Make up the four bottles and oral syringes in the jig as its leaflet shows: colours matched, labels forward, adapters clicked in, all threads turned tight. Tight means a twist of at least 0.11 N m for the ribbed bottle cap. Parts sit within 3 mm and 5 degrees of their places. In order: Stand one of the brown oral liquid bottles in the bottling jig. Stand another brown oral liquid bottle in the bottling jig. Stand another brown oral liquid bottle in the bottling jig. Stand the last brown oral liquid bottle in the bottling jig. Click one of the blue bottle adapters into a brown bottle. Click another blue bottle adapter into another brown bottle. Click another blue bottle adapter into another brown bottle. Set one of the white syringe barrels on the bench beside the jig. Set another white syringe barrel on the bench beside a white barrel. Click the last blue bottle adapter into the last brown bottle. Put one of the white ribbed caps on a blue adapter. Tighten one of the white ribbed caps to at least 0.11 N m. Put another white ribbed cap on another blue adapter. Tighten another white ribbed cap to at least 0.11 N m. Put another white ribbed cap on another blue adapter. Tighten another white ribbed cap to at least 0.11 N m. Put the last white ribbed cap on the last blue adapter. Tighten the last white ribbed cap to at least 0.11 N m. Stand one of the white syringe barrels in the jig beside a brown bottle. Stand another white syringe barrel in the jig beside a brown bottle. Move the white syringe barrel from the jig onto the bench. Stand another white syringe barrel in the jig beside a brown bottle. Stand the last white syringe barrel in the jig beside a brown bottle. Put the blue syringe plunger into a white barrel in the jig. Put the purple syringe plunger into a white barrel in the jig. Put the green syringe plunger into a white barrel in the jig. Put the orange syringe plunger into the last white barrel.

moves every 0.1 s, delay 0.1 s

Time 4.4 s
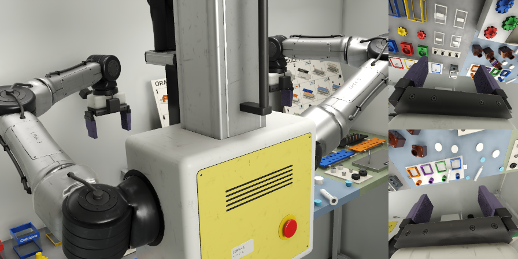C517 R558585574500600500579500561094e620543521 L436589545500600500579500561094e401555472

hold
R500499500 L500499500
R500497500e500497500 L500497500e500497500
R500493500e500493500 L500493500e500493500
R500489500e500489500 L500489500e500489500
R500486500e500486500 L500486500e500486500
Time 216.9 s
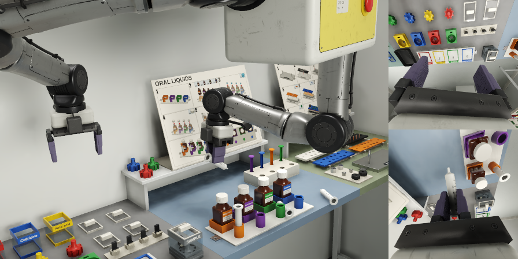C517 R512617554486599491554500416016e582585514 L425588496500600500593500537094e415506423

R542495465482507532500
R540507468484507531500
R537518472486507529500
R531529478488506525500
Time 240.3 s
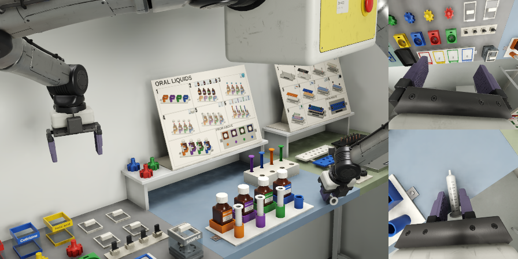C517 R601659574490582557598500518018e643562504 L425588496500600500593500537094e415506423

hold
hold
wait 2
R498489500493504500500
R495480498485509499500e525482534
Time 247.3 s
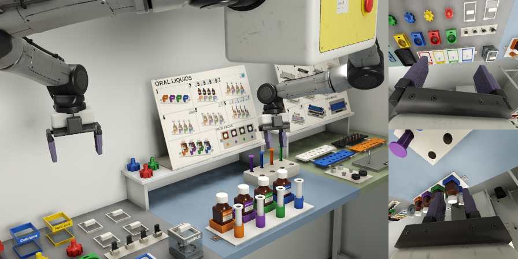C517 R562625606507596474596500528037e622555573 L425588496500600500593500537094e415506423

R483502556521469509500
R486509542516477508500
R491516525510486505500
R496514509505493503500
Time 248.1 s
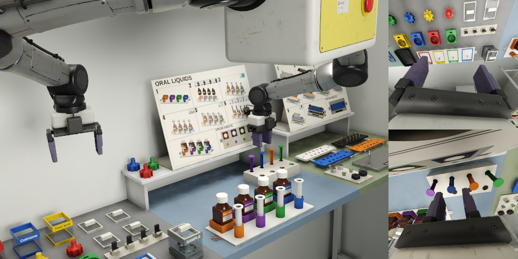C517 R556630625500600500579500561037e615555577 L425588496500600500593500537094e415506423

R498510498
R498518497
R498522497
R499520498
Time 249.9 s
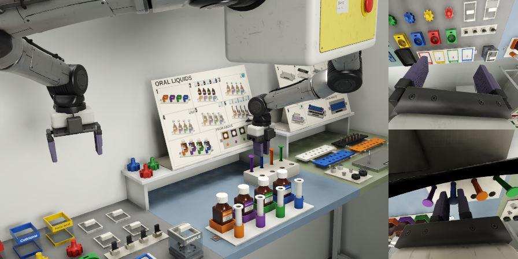C517 R555636624500600500579500561019e613557576 L425588496500600500593500537094e415506423

R503462493
R504459484
R506457474
R509462464
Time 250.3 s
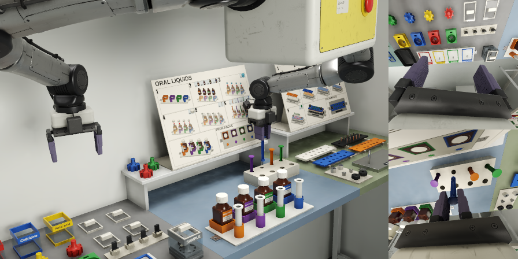C517 R556619620500600501579500561019e625549577 L425588496500600500593500537094e415506423

R511470458
R512481452
R513490448
R513496446
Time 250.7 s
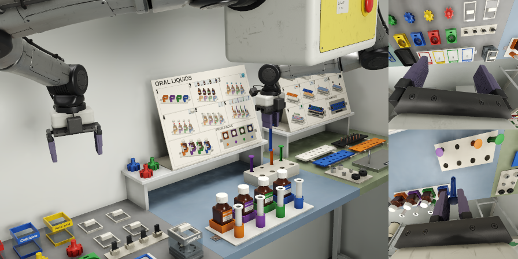C517 R562607601500600501579500561019e638541574 L425588496500600500593500537094e415506423

R513499447
R514501447499501500500
R514501447
R513503447
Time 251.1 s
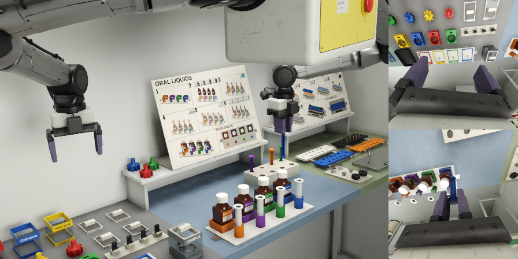C517 R568607579500600500580500560019e647537567 L425588496500600500593500537094e415506423

R512507451
R509516463
R506521477
R502515490
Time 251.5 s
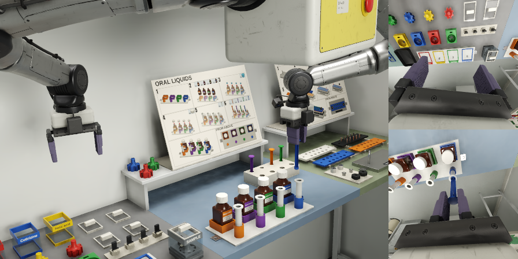C517 R573611560500600500580500560019e651540558 L425588496500600500593500537094e415506423

hold
R500501501
R500500500
hold
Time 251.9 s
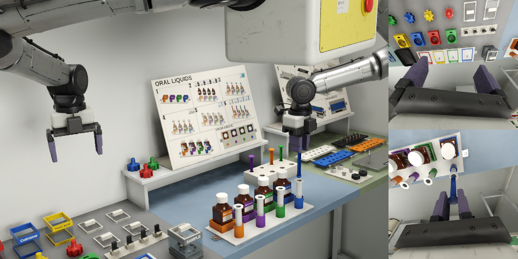C517 R574614559500600500580500560019e651541557 L425588496500600500593500537094e415506423

R500503501
R500507502
R500508501
R500507500
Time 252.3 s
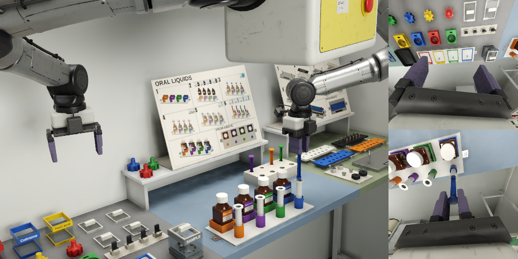C517 R574616559500600500580500560019e650542556 L425588496500600500593500537094e415506423

R500505500
hold
hold
hold
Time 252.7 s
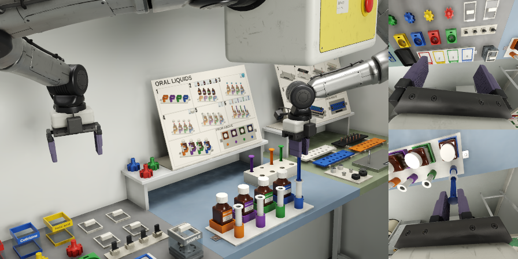C517 R574617559500600500580500560019e650543556 L425588496500600500593500537094e415506423

R500509500
R500519500
R500525499
R500526500
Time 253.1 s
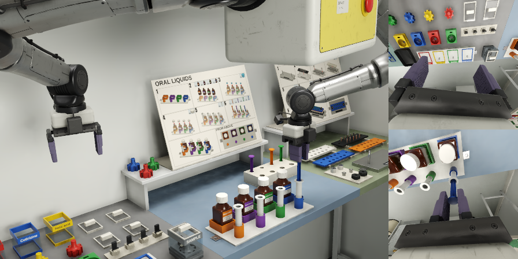C517 R574624559500600500580500560019e649546554 L425588496500600500593500537094e415506423

R500526500
R500523500
R500518500
R500512500
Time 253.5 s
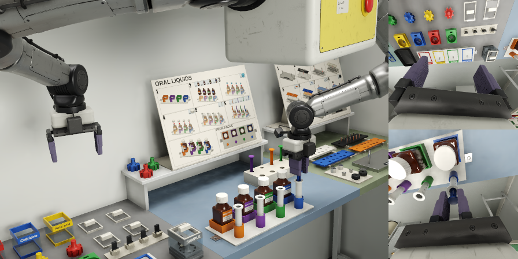C517 R574633559500600500580500560019e647550551 L425588496500600500593500537094e415506423

R500506500
hold
hold
R500500500
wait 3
R500500500500500500513
hold
hold
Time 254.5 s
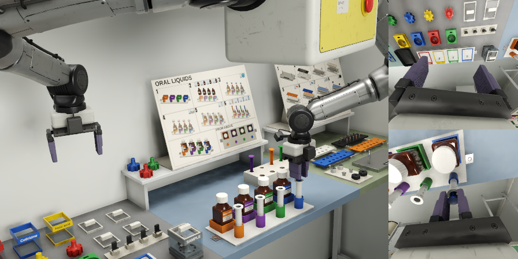C517 R574635559500600500580500560019e646552550 L425588496500600500593500537094e415506423

hold
hold
hold
hold
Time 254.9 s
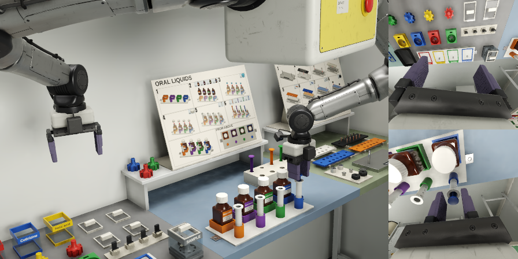C517 R574635559500600500580500560032e646552550 L425588496500600500593500537094e415506423

hold
R496488508500500500503
R492477519
R484481537
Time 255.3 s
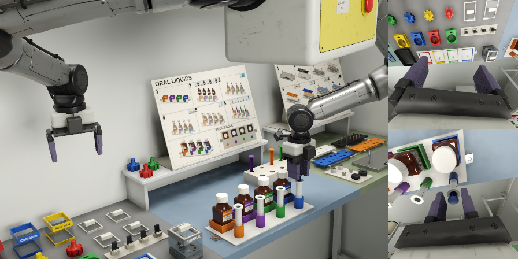C517 R572632561500600500580500560032e645550553 L425588496500600500593500537094e415506423

R478492548
R473497555
R473497556
R474497556
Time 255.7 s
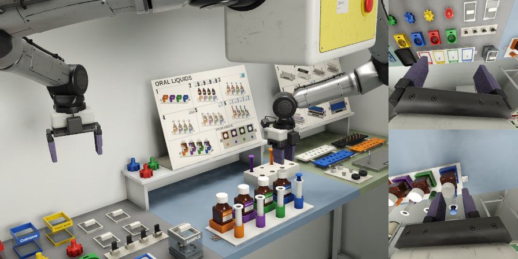C517 R562628582500600500580500560035e634554563 L425588496500600500593500537094e415506423

R474497555
R474497554501499500500
R474499553
R479505544
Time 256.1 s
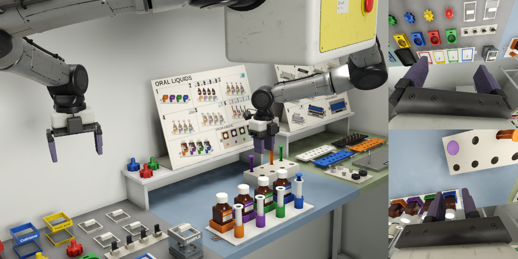C517 R550627605500600500579500561035e619557572 L425588496500600500593500537094e415506423

R485510532
R493508516500500500500
R498503505
hold
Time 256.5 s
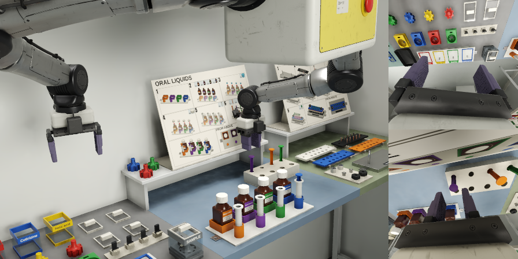C517 R544630616500600499579500561035e610559575 L425588496500600500593500537094e415506423

hold
R500510500
R500519500
R500523499
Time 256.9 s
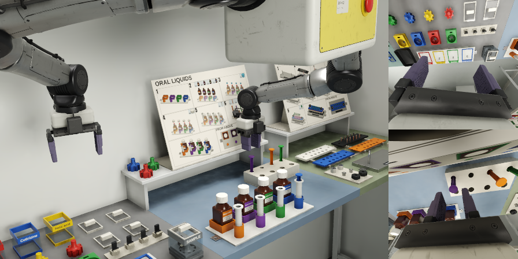C517 R545633617500600500579500561035e609560574 L425588496500600500593500537094e415506423

R500520499
R501512500
hold
hold
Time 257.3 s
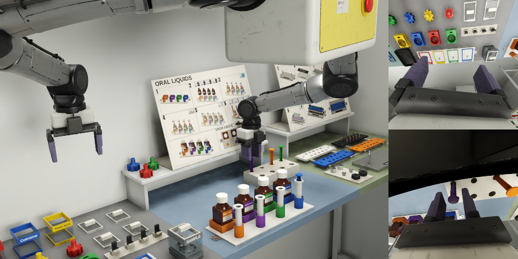C517 R545640616500600500579500561035e606562573 L425588496500600500593500537094e415506423

R500500500500500500465
hold
hold
hold
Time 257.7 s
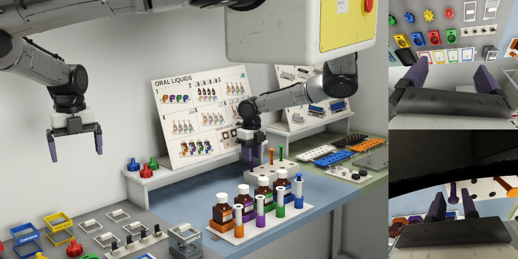C517 R545640616500600500579500561025e606562573 L425588496500600500593500537094e415506423

hold
hold
hold
hold
R500486500
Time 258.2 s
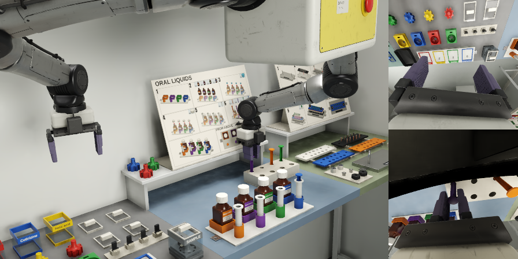C517 R545640616500600500579500561019e606562573 L425588496500600500593500537094e415506423

R500472500
R501463498
R500460492
R499458481500500500500
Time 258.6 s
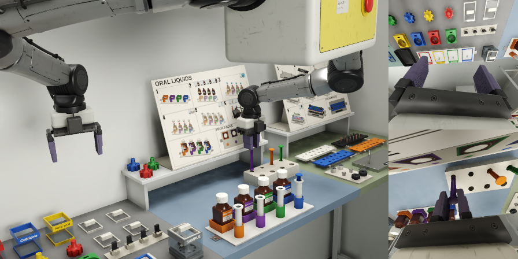C517 R545625615500600500579500561019e613558575 L425588496500600500593500537094e415506423

R497457472
R497463461
R496471453
R495482447
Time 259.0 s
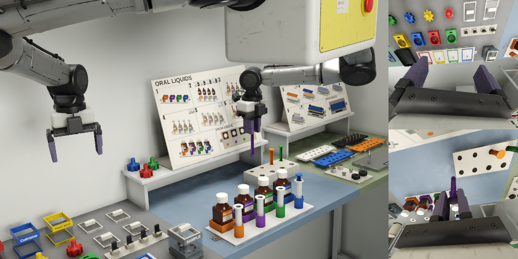C517 R544609599500600501579500561019e621554574 L425588496500600500593500537094e415506423

R495491444
R495498443
R495500443
R495501443
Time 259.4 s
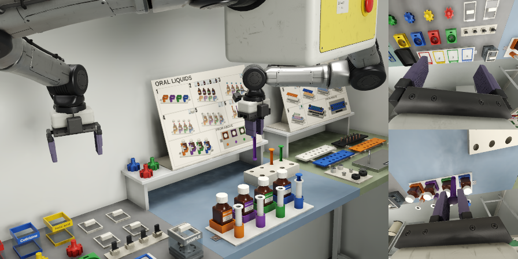C517 R543607576500600501579500561019e624558567 L425588496500600500593500537094e415506423

R495500443
R495500444
R495501444
R495504444
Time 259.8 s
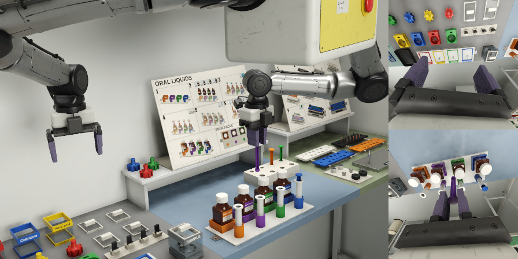C517 R541607551500600501579500561019e623566557 L425588496500600500593500537094e415506423

R495507448
R496515460
R498521476
R500515489
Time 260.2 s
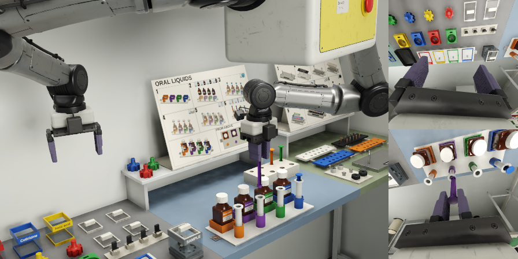C517 R540613534500600501579500561019e621571546 L425588496500600500593500537094e415506423

R500506497
hold
hold
hold
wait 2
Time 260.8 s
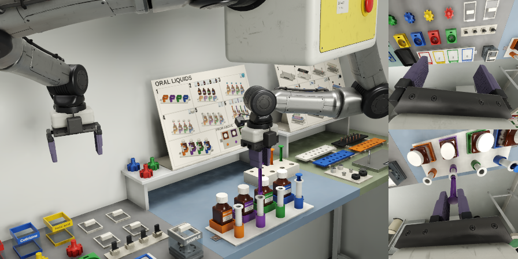C517 R540614533500600500579500561019e621572546 L425588496500600500593500537094e415506423

R499499501
hold
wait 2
R501503499
R501506499
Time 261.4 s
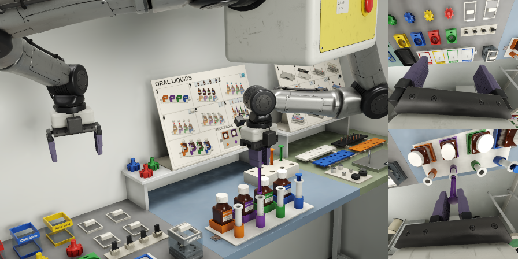C517 R540614533500600500579500561019e621572546 L425588496500600500593500537094e415506423

R500508499
R500508499
R500505500
hold
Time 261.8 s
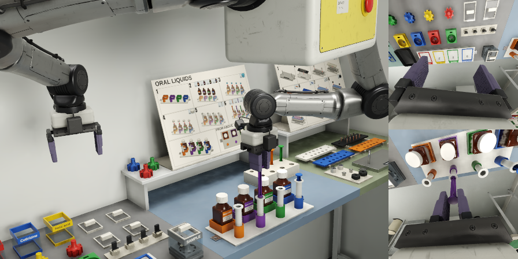C517 R540617533500600500579500561019e621572545 L425588496500600500593500537094e415506423

hold
hold
hold
R500509500
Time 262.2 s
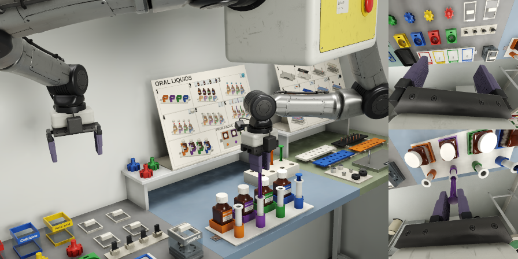C517 R540617533500600500579500561019e621572545 L425588496500600500593500537094e415506423

R500519500
R500525499
R500526500
R500526500
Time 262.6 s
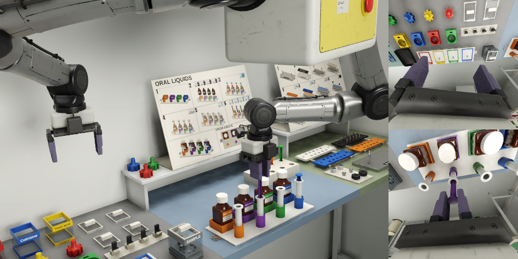C517 R540625533500600500579500561019e621573543 L425588496500600500593500537094e415506423

R500523500
R500518499
R500513500
hold
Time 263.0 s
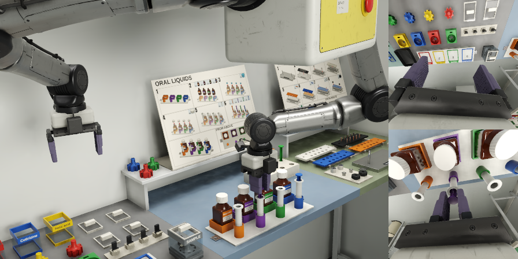C517 R540635533500600500579500561019e620573542 L425588496500600500593500537094e415506423

R500502500
hold
hold
R500500500
hold
hold
hold
R500500500500500500513
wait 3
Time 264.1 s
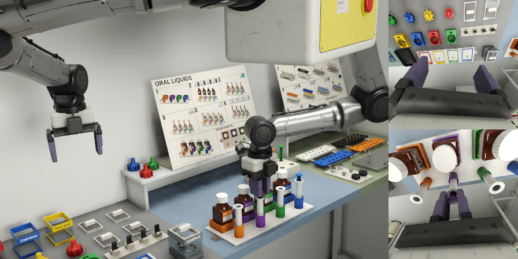C517 R540635533500600500579500561019e620574542 L425588496500600500593500537094e415506423

hold
hold
hold
hold
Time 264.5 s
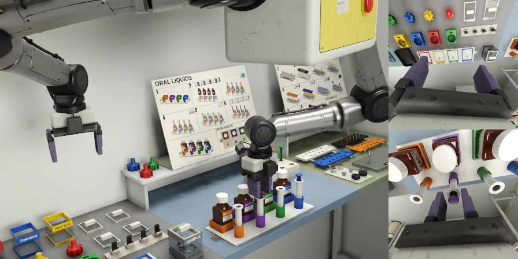C517 R540635533500600500579500561032e620574542 L425588496500600500593500537094e415506423

R500498501500500500503
R503488507
R507479517
R513483534
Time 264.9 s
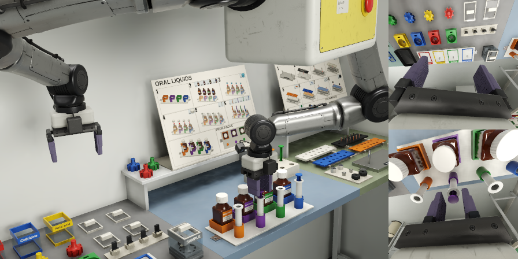C517 R541632535500600500579500561035e622572544 L425588496500600500593500537094e415506423

R518493549
R521498557
R521498557
R521498556
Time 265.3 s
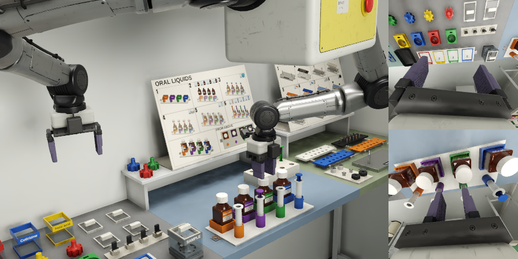C517 R548629556500600500579500561035e628562557 L425588496500600500593500537094e415506423

R521499557
R520499557
R520499557
R521498557
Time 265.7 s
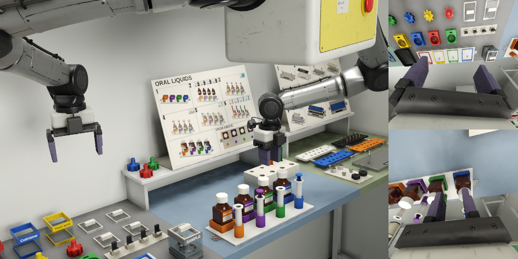C517 R555628577500600500579500561035e631555565 L425588496500600500593500537094e415506423

R521498556
R521498556
R520499556
R521499557
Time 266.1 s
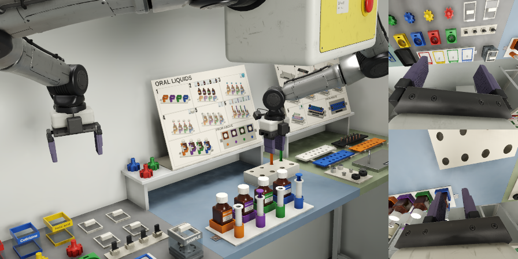C517 R563627602500600500579500561035e632547573 L425588496500600500593500537094e415506423

R521499556
R521498556
R520499554
R516505544
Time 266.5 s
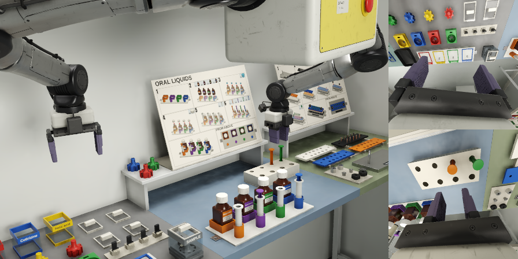C517 R573627629500600500579501561035e625545580 L425588496500600500593500537094e415506423

R511511530
R505510514
hold
hold
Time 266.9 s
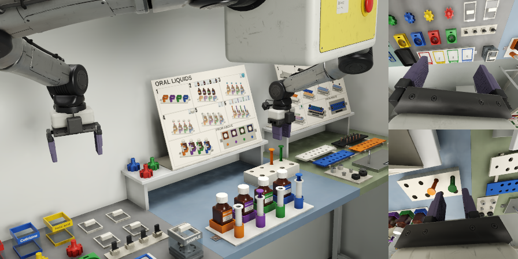C517 R576630641499600500579501561035e620547582 L425588496500600500593500537094e415506423

hold
hold
hold
R500501500
hold
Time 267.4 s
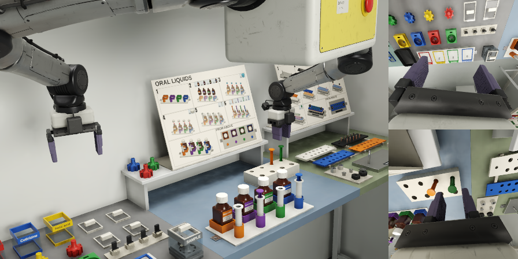C517 R576630641500600500579500561035e619547582 L425588496500600500593500537094e415506423

hold
hold
R499509498
R499519497
R499523497
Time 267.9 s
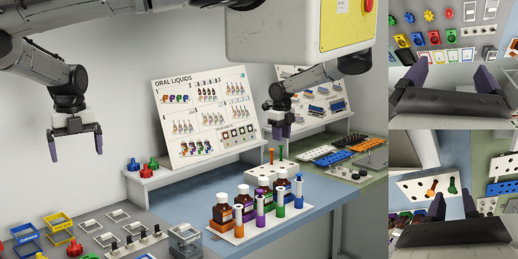C517 R576633640500600500579500561035e617549581 L425588496500600500593500537094e415506423

R499519499
R499511500
R500504500
hold
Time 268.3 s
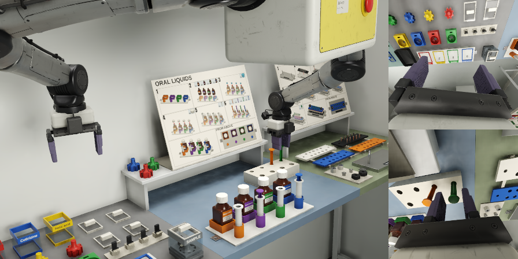C517 R576640640500600500579500561035e614552580 L425588496500600500593500537094e415506423

R500500501500500499465
R500500500
R500500500500500500500
hold
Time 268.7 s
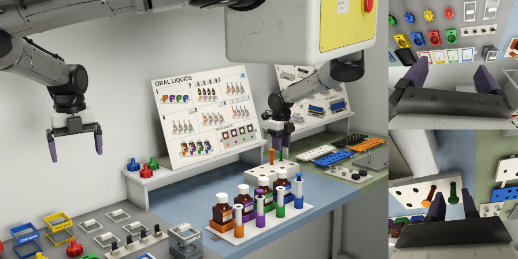C517 R576640640500600500579500561031e613552580 L425588496500600500593500537094e415506423

hold
hold
hold
hold
R500486500
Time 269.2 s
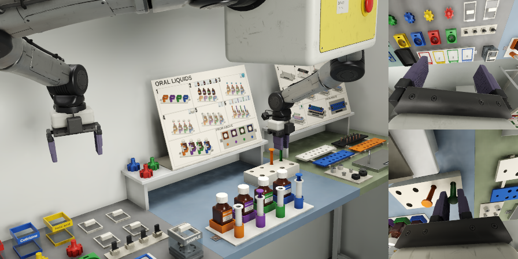C517 R576640640500600500579500561019e614552580 L425588496500600500593500537094e415506423

R500472499
R500462497
R498460492
R495457482
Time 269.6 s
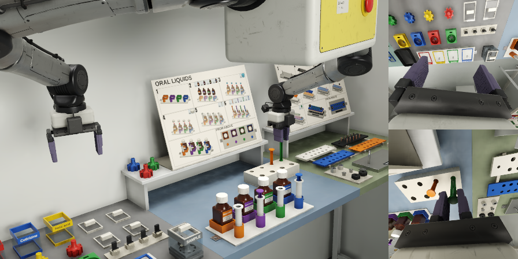C517 R576627639500600501579499561019e624544582 L425588496500600500593500537094e415506423

R493457473
R492463462
R490471454e524470500
R488482449
